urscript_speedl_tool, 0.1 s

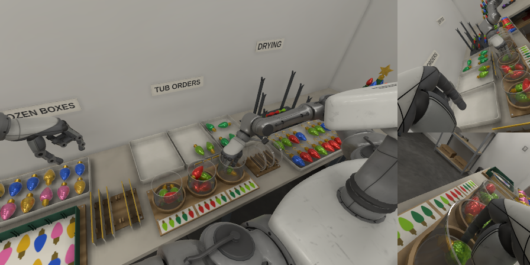R 152 645 555, -7 100 -6, -78 -9 -62, 21, tips 14 26 134, 17 76 135, 7 49 67, -11 46 61. L -358 372 368, 11 99 13, -65 17 -74, 28, tips 14 -21 134, 17 -81 136, 7 -47 80, -11 -44 71. Base. Camera 685, 1 62 78, 100 -2 0

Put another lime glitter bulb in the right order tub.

speedl(in_tool([0.006, 0.000, 0.004, 0.00, 0.00, 0.00]), a=5) # right
rq_move(242) # right
set_thumb([0.000, 0.000, 0.000]) # right
set_index([0.000, 0.000, 0.000]) # right
set_middle([0.000, 0.000, 0.000]) # right
set_ring([0.000, 0.000, 0.000]) # right
speedl(in_tool([-0.003, 0.003, 0.002, 0.00, 0.00, 0.00]), a=5) # left
rq_move(187) # left
set_thumb([0.000, 0.000, 0.000]) # left
set_index([0.000, 0.000, 0.000]) # left
set_middle([0.000, 0.000, 0.000]) # left
set_ring([0.000, 0.000, 0.000]) # left
set_base([0.000, 0.000, 0.00])
